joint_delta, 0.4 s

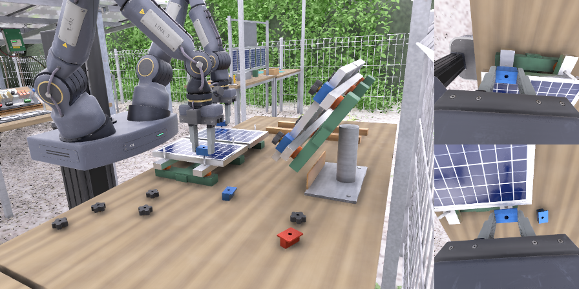R joints -20 42 -2 103 -26 45 128, 447 -81 103, 0 0 -100, 100 0 0, 39. L joints 6 17 -9 134 -36 29 -73, 306 280 94, 0 0 -100, 100 0 0, 39. Torso joints 578. Base. Camera 907 -782 362, -49 82 -29, 87 50 -5

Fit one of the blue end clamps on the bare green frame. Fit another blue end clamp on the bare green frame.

R502522492504494473504490 L499518492502486479512461 B500500500
